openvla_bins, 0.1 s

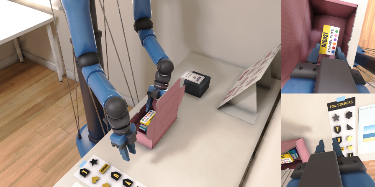R -45 232 1003, 17 83 53, -56 53 -64, 30. L 63 88 1252, -22 93 28, -83 -33 45, 53. Base. Camera 937, 0 -77 -64

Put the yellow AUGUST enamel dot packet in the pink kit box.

128 128 128 128 128 128 81 128 130 130 128 128 128 139 128 128 128
